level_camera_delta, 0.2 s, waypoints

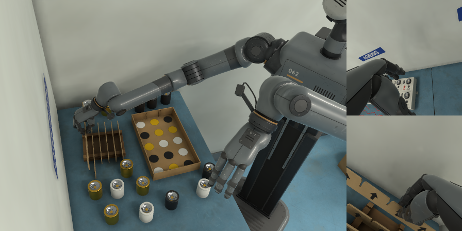R -274 1063 912, -4 100 0, -97 -4 -23, 0, tips 16 40 124, 24 54 125, 6 55 124, -13 41 62. L 196 651 462, 0 100 0, 63 0 78, 96, tips 17 13 122, 29 -106 123, 6 -107 125, -18 -107 121. Base. Camera 1186, 7 71 70, 100 -9 0

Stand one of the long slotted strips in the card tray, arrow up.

R543478507499499501500t502516494i499491497m500493497r500500498 L500500500500500500500 B500500500
